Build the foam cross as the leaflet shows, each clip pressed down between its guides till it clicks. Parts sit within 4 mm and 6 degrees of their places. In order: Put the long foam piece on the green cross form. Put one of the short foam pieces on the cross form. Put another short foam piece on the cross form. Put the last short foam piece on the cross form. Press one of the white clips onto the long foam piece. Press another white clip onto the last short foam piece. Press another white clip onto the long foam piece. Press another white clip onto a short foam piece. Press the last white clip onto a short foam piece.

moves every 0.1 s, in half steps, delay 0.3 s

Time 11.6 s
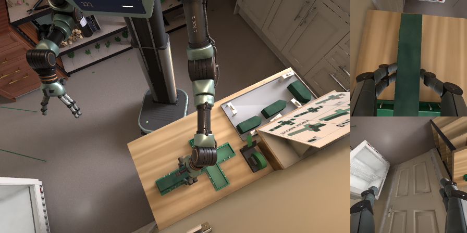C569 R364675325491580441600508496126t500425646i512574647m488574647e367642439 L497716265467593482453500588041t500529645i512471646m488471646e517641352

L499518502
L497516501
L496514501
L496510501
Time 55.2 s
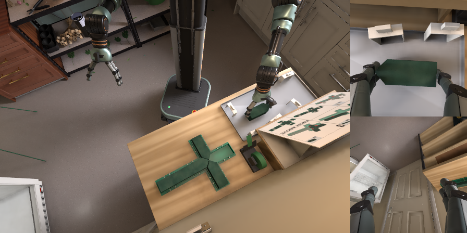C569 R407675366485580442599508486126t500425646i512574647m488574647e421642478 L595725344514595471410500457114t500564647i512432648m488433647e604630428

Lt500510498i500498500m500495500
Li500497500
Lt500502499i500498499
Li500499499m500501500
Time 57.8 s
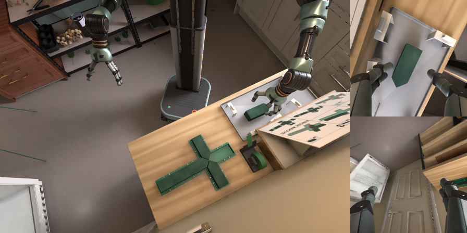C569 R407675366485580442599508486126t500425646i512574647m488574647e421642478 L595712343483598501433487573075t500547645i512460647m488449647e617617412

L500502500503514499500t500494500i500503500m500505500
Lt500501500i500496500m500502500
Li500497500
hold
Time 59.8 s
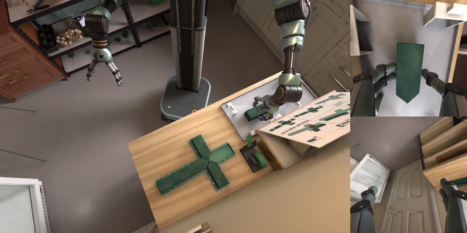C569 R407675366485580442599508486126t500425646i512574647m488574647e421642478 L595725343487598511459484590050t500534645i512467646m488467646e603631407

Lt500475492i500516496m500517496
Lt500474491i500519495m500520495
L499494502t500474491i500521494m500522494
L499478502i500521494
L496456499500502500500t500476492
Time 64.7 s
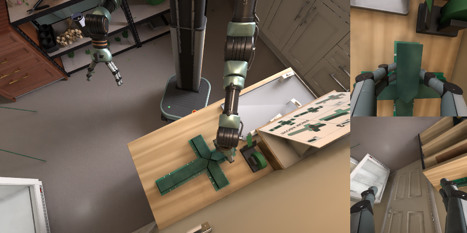C569 R407675366485580442599508486126t500425646i512574647m488574647e421642478 L543717288510599495546491412042t500529644i512470646m488470647e549634366

L502522501
L501520503
L501512503
L501508503
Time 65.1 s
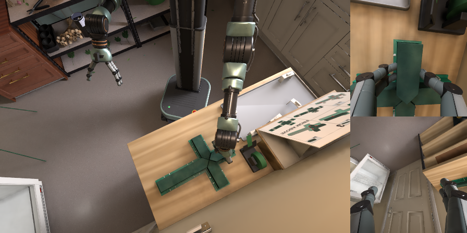C569 R407675366485580442599508486126t500425646i512574647m488574647e421642478 L543722288510599495546491412042t500529645i512471646m488470646e548631363

hold
hold
hold
L501500504t500482495i500516496m500516496
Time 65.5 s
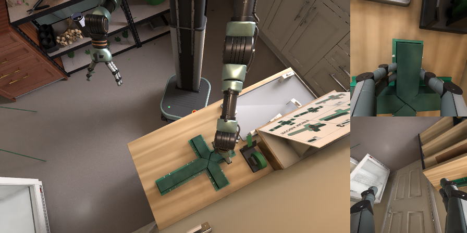C569 R407675366485580442599508486126t500425646i512574647m488574647e421642478 L543725288511599495546491412042t500529645i512471646m488470646e547628360

Lt500494499i500505499m500506499
Lt500501500i500499500m500499500
Lt500502500i500498500m500498500
Lt500502500i500497500m500497500
Lt500503500i500497500m500496500
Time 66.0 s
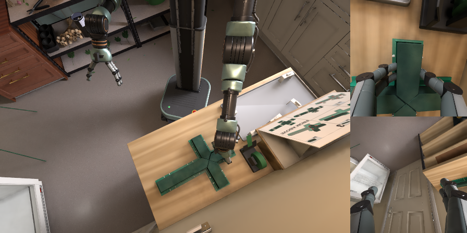C569 R407675366485580442599508486126t500425646i512574647m488574647e421642478 L543725288511599495546490412043t500530645i512470646m488470646e547628360

Lt500507500i500494500m500494500
hold
Lt500504500i500497500m500498500
hold
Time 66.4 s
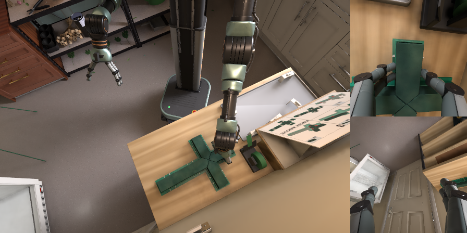C569 R407675366485580442599508486126t500425646i512574647m488574647e421642478 L543725288511599495546491412050t500533645i512466646m488466647e547628360

L501496503
L502488501
L501476503t500504500i500496500m500496500
L502460511499496502500t500510500i500490500m500490500
L503450522499492504500
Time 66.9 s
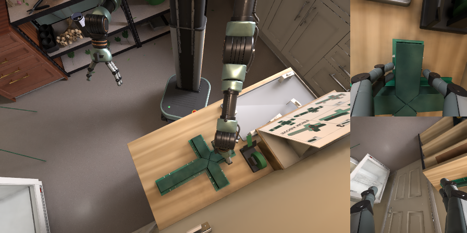C569 R407675366485580442599508486126t500425646i512574647m488574647e421642478 L543725288511599495546491412059t500539645i512462646m488462647e547628360

L504450537498488506500
L502456556497480508500
L504464573497474509500
L506470591494466513500
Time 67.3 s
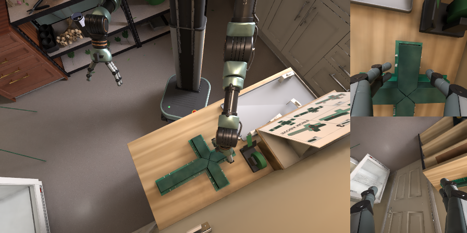C569 R407675366485580442599508486126t500425646i512574647m488574647e421642478 L543718290509599495549491413075t500546645i512455647m488455647e550635368

L510474605491460514500
L515478615488454517500
L524482620486448516500
L534488616484446516500
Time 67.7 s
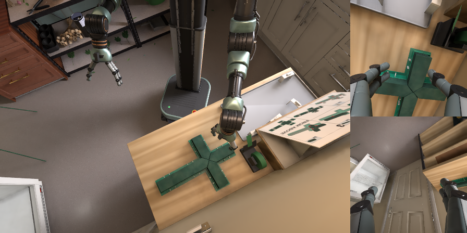C569 R407675366485580442599508486126t500425646i512574647m488574647e421642478 L544710303504600493564492424079t500548645i512453646m488453647e557645386

L543490606480444514500
L556492587479442512500
L568494572479442512500
L581496554478444509500
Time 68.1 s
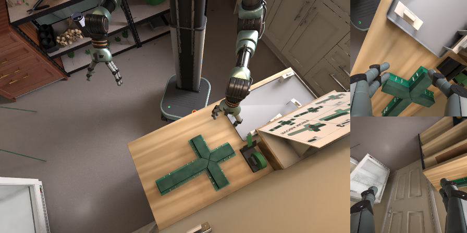C569 R407675366485580442599508486126t500425646i512574647m488574647e421642478 L548706327498598482587493452079t500548645i512453646m488452647e573648414

L587498537477448505500
L596500521478448503500
L601502508478448501500
L611506496478448497500
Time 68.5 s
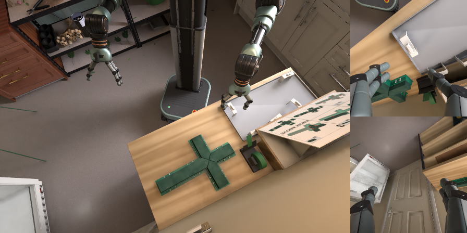C569 R407675366485580442599508486126t500425646i512574647m488574647e421642478 L562705342501594466600496491079t500548645i512453646m488452647e594637433

L615508487479450495500
L613514480480454495500
L607522478481456493500
L580528483486466493500
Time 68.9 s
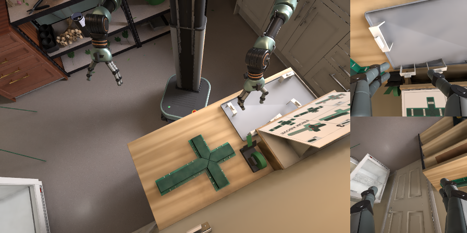C569 R407675366485580442599508486126t500425646i512574647m488574647e421642478 L584705344515588455596498529079t500548645i512453646m488452647e609623435

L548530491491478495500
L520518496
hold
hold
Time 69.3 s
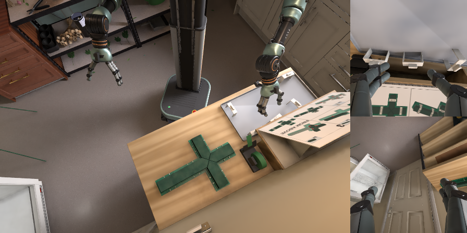C569 R407675366485580442599508486126t500425646i512574647m488574647e421642478 L606710340533581451583500556079t500548645i512453646m488452647e612621431

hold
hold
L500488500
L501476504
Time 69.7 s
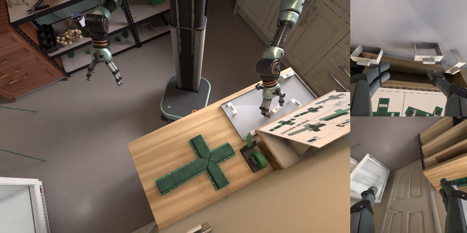C569 R407675366485580442599508486126t500425646i512574647m488574647e421642478 L609712339535580451581500559079t500548645i512453646m488452647e610624431

L508472520505498504500
L515478541510496508500
L521496554513494511500
L523512557515494512500
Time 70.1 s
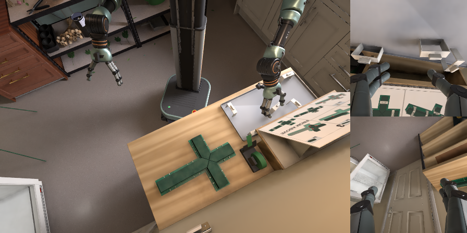C569 R407675366485580442599508486126t500425646i512574647m488574647e421642478 L609710339535580451581500559079t500548645i512453646m488452647e612622431

L516520539512496508500
L507520522
L501514509
hold
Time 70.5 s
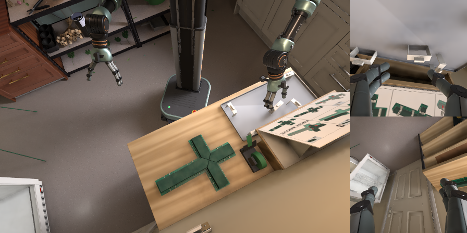C569 R407675366485580442599508486126t500425646i512574647m488574647e421642478 L613709349531586460578501562079t500548645i512453646m488452647e621609428

hold
hold
L500482500
L501470498502500501500
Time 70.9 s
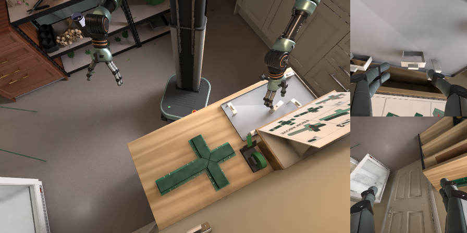C569 R407675366485580442599508486126t500425646i512574647m488574647e421642478 L614712352530587462578500562079t500548645i512453646m488452647e620610429

L501474492510500508500
L505486487520500515500
L507494481525500519500
L507498481525498519500
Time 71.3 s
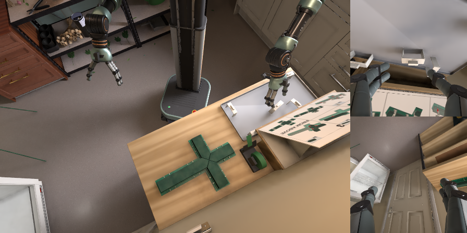C569 R407675366485580442599508486126t500425646i512574647m488574647e421642478 L614709352530588463578500562079t500548645i512453646m488452647e623606427

L508498484524498521500
L510498489524498521500
L511500493525500519500
L513502498525500519500
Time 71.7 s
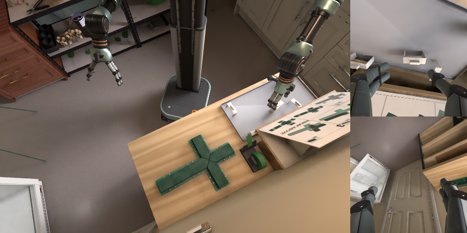C569 R407675366485580442599508486126t500425646i512574647m488574647e421642478 L615708348518596479578500563079t500548645i512453646m488452647e627598415

L515506505524500521500
L516510510522498521500
L513512511518498515500
L507514509512500508500
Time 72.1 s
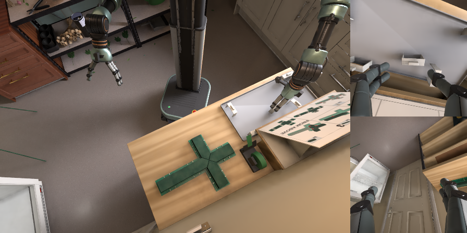C569 R407675366485580442599508486126t500425646i512574647m488574647e421642478 L618709347504600496578500563079t500548645i512453646m488452647e627600410

L502508505507502505500
L499502504
L499498502500500500500
hold
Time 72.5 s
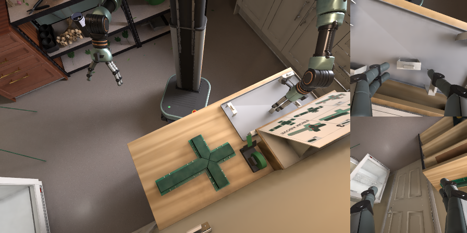C569 R407675366485580442599508486126t500425646i512574647m488574647e421642478 L620712349493599508577500564079t500548645i512453646m488452647e623607409

L499500502
L499510502
L497520503498500499500
L497534503
L499540502
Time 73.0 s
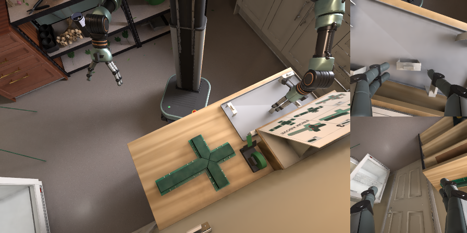C569 R407675366485580442599508486126t500425646i512574647m488574647e421642478 L620712349493599509577500563079t500548645i512453646m488452647e622609409

L497538501
L497532501t500498500i500501500m500501500
L499520502t500495500i500503500m500503500
L499508502t500498500i500502500m500502500
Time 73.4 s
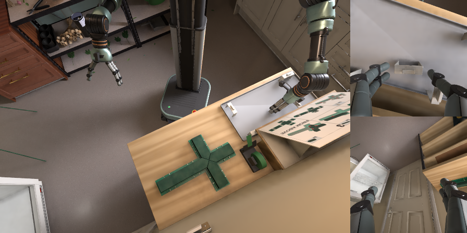C569 R407675366485580442599508486126t500425646i512574647m488574647e421642478 L620719349493599508577500563079t500548645i512453646m488452647e618616410

L499502502t500496500i500503500m500503500
Lt500501500i500500501m500501500
Li500499500
Lt500496500i500504500m500504500
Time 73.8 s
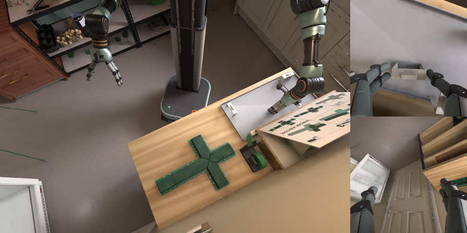C569 R407675366485580442599508486126t500425646i512574647m488574647e421642478 L620724349493599508577500563074t500545645i512454646m488454647e614621409

Lm500505500
Lt500495500i500505500m500505500
Lt500495500i500505500m500505500
Lt500500501i500505500m500501500
Lt500499500i500501500
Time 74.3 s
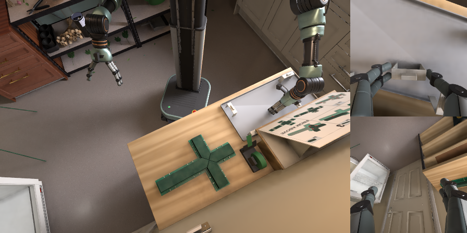C569 R407675366485580442599508486126t500425646i512574647m488574647e421642478 L620724349493599508577500563068t500542645i512457647m488458647e614621409

Lt500486498i500509499m500510499
Lt500473494i500518497m500519497
L499496502t500466490i500526495m500526495
L499480502m500527494
L498460499500498500500t500467490i500528494m500529494
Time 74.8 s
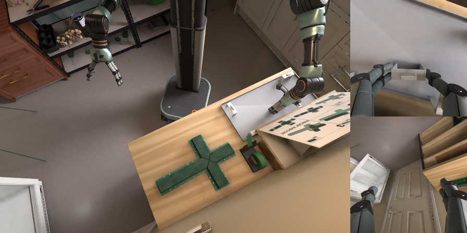C569 R407675366485580442599508486126t500425646i512574647m488574647e421642478 L620724349493599508577500563062t500540645i512460647m488460647e614621409

L488434498498492499500
L473418497500484500500
L456428498500476500500
L444450495499468502500
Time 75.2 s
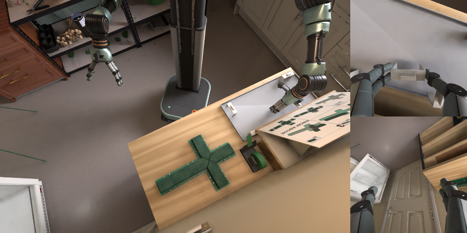C569 R407675366485580442599508486126t500425646i512574647m488574647e421642478 L620719349493599508576500564060t500538645i512461647m488461646e617618410

L439466493501464503500
L441476492502464501500
L444486491500464500500
L445492494499466502500
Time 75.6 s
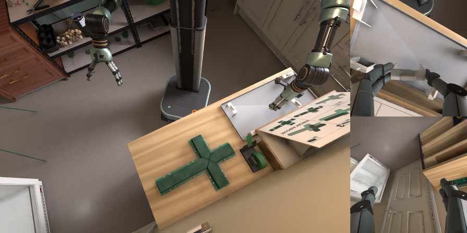C569 R407675366485580442599508486126t500425646i512574647m488574647e421642478 L611706348492600506563501578060t500538645i512461647m488461646e625602409

L455494495499472502500
L469496498500480500500
L484498499
hold
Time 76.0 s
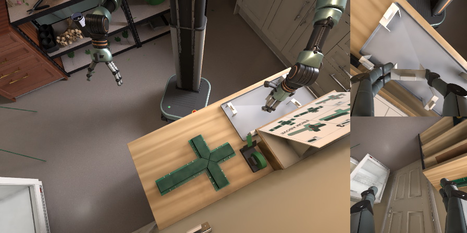C569 R407675366485580442599508486126t500425646i512574647m488574647e421642478 L599703346490599504542500591060t500538645i512461647m488461646e624604409

L499498502
hold
B501500499
B506496493
B516489482
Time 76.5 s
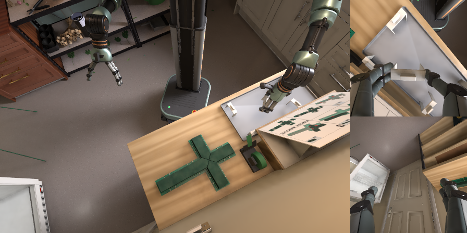C569 R407675366485580442599508486126t500425646i512574647m488574647e421642478 L596703345490599504536500593060t500538645i512461647m488461646e623607410

B529481469
B540474457
B547468448
B551465442
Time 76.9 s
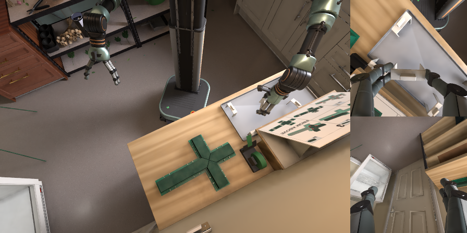C569 R402674367483580442598509483126t500425646i512574647m488574647e420642478 L590703340490599503539501592060t500538645i512461647m488461646e620607405

B552464441
B550466443
B546468447
B537474457
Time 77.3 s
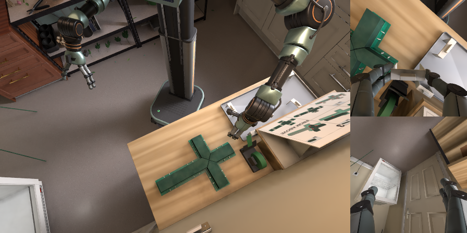C569 R371675366475580446594508468126t500425646i512574647m488574647e407642475 L552703310491599505553500585060t500538645i512461647m488461646e595607374

B528481467
B517489481
hold
hold
